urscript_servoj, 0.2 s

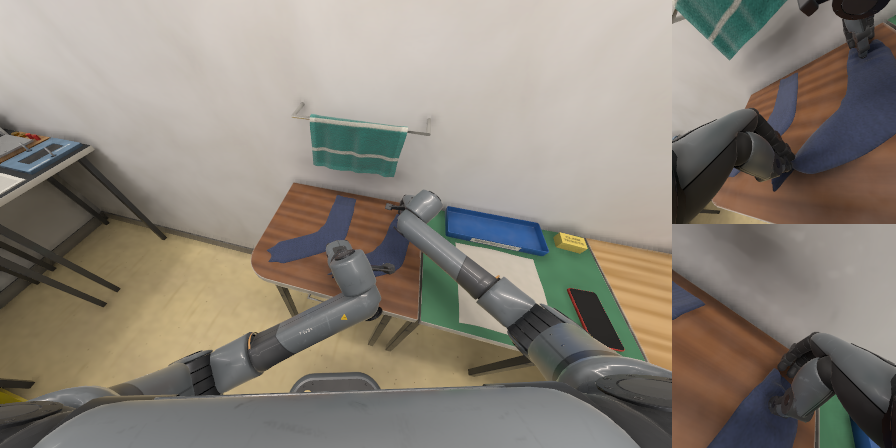R joints 21 36 -35 87 9 -59 61, 646 -258 819, 7 5 -100, 95 -31 6, 39, tips 16 19 123, 26 75 125, 6 74 124, -15 75 121. L joints 14 11 -62 107 -21 -95 75, 436 -31 855, 3 2 -100, -98 -21 -4, 0, tips 13 -40 124, 24 -48 124, 6 -51 126, -13 -48 120. Torso joints 694. Base. Head -2 52. Camera 124 -2 1443, 62 -2 -78, -3 -100 0
servoj([0.3690, 0.6223, -0.6071, 1.5199, 0.1604, -1.0311, 1.0658]) # right
rq_move(151) # right
set_thumb([0.016, 0.019, 0.123]) # right
set_index([0.026, 0.075, 0.125]) # right
set_middle([0.006, 0.074, 0.124]) # right
set_ring([-0.015, 0.075, 0.121]) # right
servoj([0.2404, 0.1970, -1.0836, 1.8754, -0.3691, -1.6579, 1.3088]) # left
rq_move(255) # left
set_thumb([0.013, -0.040, 0.124]) # left
set_index([0.024, -0.048, 0.124]) # left
set_middle([0.006, -0.051, 0.126]) # left
set_ring([-0.013, -0.048, 0.120]) # left
set_torso([0.694])
set_base([0.000, 0.000, 0.0000])
set_head([-0.0278, 0.8989])

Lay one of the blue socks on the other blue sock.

servoj([0.3658, 0.6196, -0.6097, 1.5123, 0.1526, -1.0231, 1.0705]) # right
rq_move(165) # right
set_thumb([0.017, 0.023, 0.123]) # right
set_index([0.026, 0.070, 0.124]) # right
set_middle([0.006, 0.071, 0.124]) # right
set_ring([-0.015, 0.072, 0.121]) # right
servoj([0.2428, 0.1950, -1.0820, 1.8726, -0.3672, -1.6588, 1.3077]) # left
set_thumb([0.023, -0.080, 0.101]) # left
set_index([0.022, -0.025, 0.111]) # left
set_middle([0.006, -0.036, 0.117]) # left
set_ring([-0.012, -0.048, 0.121]) # left
set_base([0.000, 0.000, 0.0002])
